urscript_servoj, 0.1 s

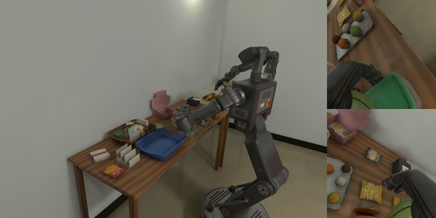R joints -21 127 21 128 78 -46 68, 433 -269 315, 0 0 -100, 100 0 0, 96, tips 15 -12 123, 21 106 124, 4 106 125, -13 107 122, -28 104 102. L joints 45 49 -65 107 67 -58 -26, 423 151 63, 6 15 -99, -28 95 13, 72, tips 15 -1 124, 23 -88 125, 6 -89 126, -10 -42 60, -22 -41 54. Torso joints 465. Base. Camera -585 1319 830, 70 -62 -36, -66 -75 2
servoj([-0.3581, 2.2167, 0.3609, 2.2425, 1.3688, -0.7944, 1.1926]) # right
rq_move(0) # right
set_thumb([0.015, -0.012, 0.123]) # right
set_index([0.021, 0.106, 0.124]) # right
set_middle([0.004, 0.106, 0.125]) # right
set_ring([-0.013, 0.107, 0.122]) # right
set_little([-0.028, 0.104, 0.102]) # right
servoj([0.7845, 0.8578, -1.1335, 1.8748, 1.1707, -1.0144, -0.4494]) # left
rq_move(64) # left
set_thumb([0.015, -0.001, 0.124]) # left
set_index([0.023, -0.088, 0.125]) # left
set_middle([0.006, -0.089, 0.126]) # left
set_ring([-0.010, -0.042, 0.060]) # left
set_little([-0.022, -0.041, 0.054]) # left
set_torso([0.465])
set_base([0.000, 0.000, 0.0000])

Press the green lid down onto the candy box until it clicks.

servoj([0.7686, 0.8705, -1.1202, 1.8477, 1.2344, -0.9786, -0.5045]) # left
rq_move(104) # left
set_thumb([0.015, -0.009, 0.125]) # left
set_index([0.023, -0.084, 0.125]) # left
set_middle([0.006, -0.087, 0.125]) # left
set_little([-0.021, -0.041, 0.054]) # left
set_base([0.000, 0.000, 0.0005])
